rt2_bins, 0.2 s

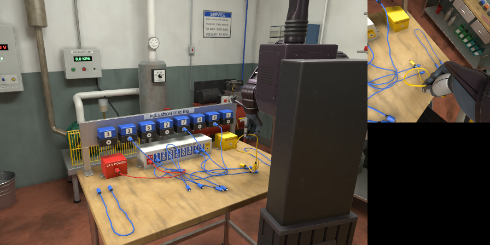R 312 -6 1027, -11 37 -92, 40 -83 -38, 0, tips 12 35 105, 18 41 105, 4 38 105, -11 38 102, -22 40 92. Base. Camera -683 537 1414, 93 -24 -28, -25 -97 0

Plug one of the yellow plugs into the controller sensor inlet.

0 115 137 112 127 128 127 255 128 128 128 128 128 128 128 128 128 128 128 128 128 128 128 128 128 128
